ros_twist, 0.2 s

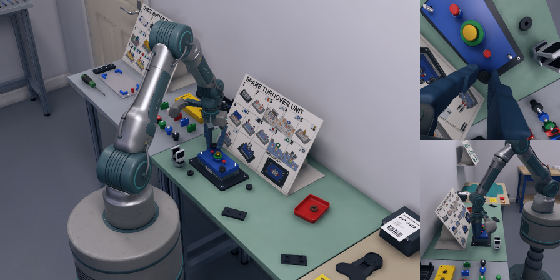R 545 137 926, -2 0 -100, -42 91 1, 23. Base. Camera -745 -1081 2218, 59 56 -58, 68 -74 -2

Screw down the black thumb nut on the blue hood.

twist: {linear: {x: 0.016, y: 0.004, z: -0.001}, angular: {x: -0.02, y: -0.03, z: -1.61}}
gripper: {position: 0.001}
cmd_vel: {linear: {x: 0.000, y: 0.000}, angular: {z: 0.00}}
